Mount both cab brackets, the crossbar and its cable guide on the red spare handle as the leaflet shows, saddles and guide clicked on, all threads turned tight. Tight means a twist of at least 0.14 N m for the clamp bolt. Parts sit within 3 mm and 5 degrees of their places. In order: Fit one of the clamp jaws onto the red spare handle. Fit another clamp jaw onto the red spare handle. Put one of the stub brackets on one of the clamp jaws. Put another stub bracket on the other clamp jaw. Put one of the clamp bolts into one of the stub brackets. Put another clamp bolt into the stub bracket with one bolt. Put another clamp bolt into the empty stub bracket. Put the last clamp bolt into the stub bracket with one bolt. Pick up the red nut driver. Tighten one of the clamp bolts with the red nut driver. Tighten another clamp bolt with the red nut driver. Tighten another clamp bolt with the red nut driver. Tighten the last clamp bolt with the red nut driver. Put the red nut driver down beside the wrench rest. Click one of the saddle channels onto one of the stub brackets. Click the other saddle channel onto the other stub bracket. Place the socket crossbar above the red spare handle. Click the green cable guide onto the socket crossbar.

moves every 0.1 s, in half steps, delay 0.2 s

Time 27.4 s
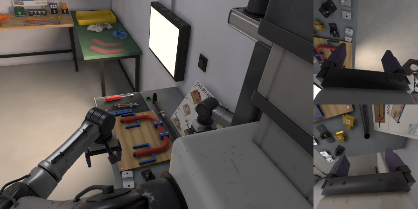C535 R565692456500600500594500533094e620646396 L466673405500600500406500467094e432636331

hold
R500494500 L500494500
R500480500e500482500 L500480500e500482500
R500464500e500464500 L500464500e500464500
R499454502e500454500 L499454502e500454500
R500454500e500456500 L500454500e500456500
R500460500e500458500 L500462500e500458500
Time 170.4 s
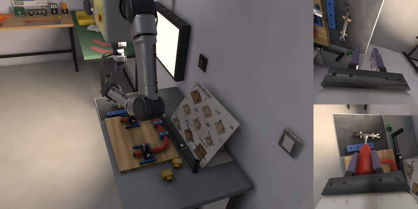C535 R458698546505569572586460532029e506646451 L449698626499600491475508597028e405608683

R528478487470446455500e560506533 L495498526509516499500
R533474486466436453500e569506544
R536472488463430455500e571504551
R535474487465426457500e569502557
R533474486465424462500e570502564
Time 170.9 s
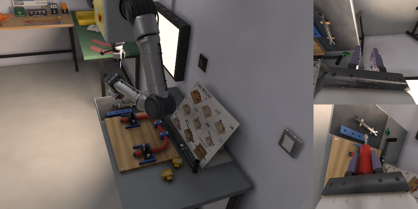C535 R466692543504585552537450578029e521647460 L448697633500600499491501600028e407604686

R535474485465422468500e572498571
R535476485465420472500e574490576
R535482485466418477500e575484581
R533490485466418481500e572478584
R533500486467418486500
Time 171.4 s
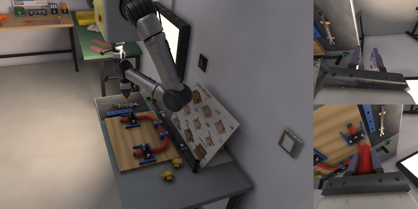C535 R475686539502597525460478589029e540645479 L448697633500600500491500600028e407604686

R530510488471426492500
R527520491475440497500e531480531
R518524492483458500500e512490507
R509522493489474500500e508494507
R504512499496488499500
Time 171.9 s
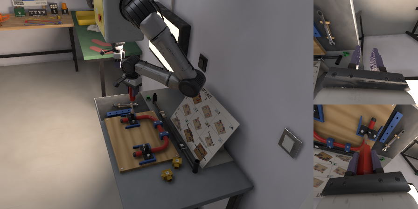C535 R482689536500600502414499552029e552639493 L448697633500600499491501600028e407604686

hold
R500500500500500500500
hold
hold
hold
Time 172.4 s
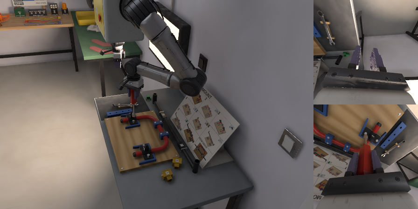C535 R483691535501600500412501547029e553639494 L448697633500600499491501600028e407604686

R500508500e495502490
R501518498499498502500e490506481
R501528498e484510473
R501534498500498500500e487508478
R501530498e491504490
R500524500e495504496
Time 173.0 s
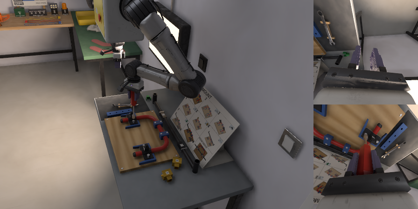C535 R483696535500600500411500546029e550641489 L448697633500600499491501600028e407604686

R500516500e493504491
R500510500e490506486
R500506500
hold
hold
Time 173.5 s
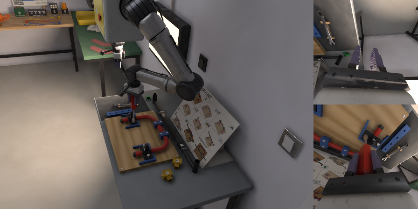C535 R483701535500600500411500546029e548642487 L448697633500600499491501600028e407604686

hold
R500498500500548500500
R500498500500598500500
R499500497502618501500
R501500498502620501500
